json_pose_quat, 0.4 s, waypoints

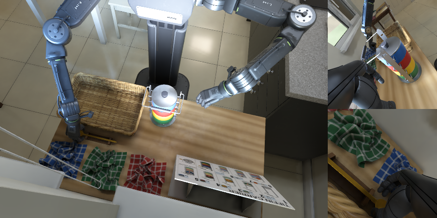R 602 -262 37, -25 0 -97, 97 0 -25, 30, tips 13 18 104, 20 61 105, 5 61 105, -8 34 56, -18 33 50. L 403 265 245, 0 0 -100, -34 94 0, 26, tips 13 -13 105, 13 -66 105, 6 -37 62, -8 -34 56, -18 -33 50. Base. Camera 856 152 1069, -42 -5 -91, -22 98 4
{"right": {"position": [0.602, -0.262, 0.037], "rotation": [0.090, -0.702, -0.701, 0.090], "gripper": 0.030, "thumb": [0.013, 0.018, 0.104], "index": [0.020, 0.061, 0.105], "middle": [0.005, 0.061, 0.105], "ring": [-0.008, 0.034, 0.056], "little": [-0.018, 0.033, 0.050]}, "left": {"position": [0.403, 0.265, 0.245], "rotation": [0.001, 0.174, -0.985, -0.001], "gripper": 0.026, "thumb": [0.013, -0.013, 0.105], "index": [0.013, -0.066, 0.105], "middle": [0.006, -0.037, 0.062], "ring": [-0.008, -0.034, 0.056], "little": [-0.018, -0.033, 0.050]}, "base": [0.000, 0.000, 0.000]}

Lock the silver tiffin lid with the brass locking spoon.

{"right": {"position": [0.600, -0.262, 0.032], "gripper": 0.028, "thumb": [0.013, 0.020, 0.104], "middle": [0.005, 0.059, 0.104], "ring": [-0.009, 0.034, 0.056]}, "left": {"position": [0.403, 0.264, 0.246], "rotation": [0.001, 0.177, -0.984, -0.001], "gripper": 0.025, "ring": [-0.008, -0.033, 0.056], "little": [-0.017, -0.033, 0.050]}}
